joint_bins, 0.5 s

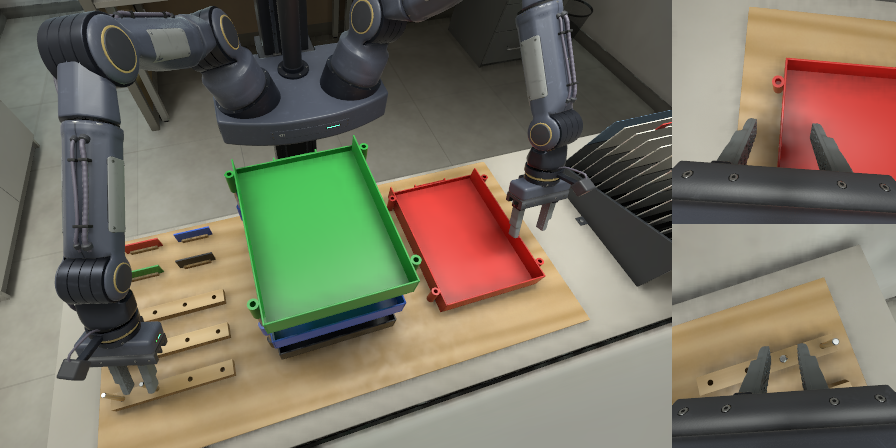R joints 16 55 -8 60 -13 29 -1, 698 -428 96, 48 -11 -87, -23 -97 0, 30. L joints 22 42 0 84 -18 24 -12, 600 390 96, 42 0 -91, 0 -100 0, 60. Torso joints 587. Base. Camera 861 -147 749, -50 17 -85, 28 96 3

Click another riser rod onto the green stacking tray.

130 133 128 127 128 124 128 69 130 132 128 128 128 123 127 140 128 128 128 128
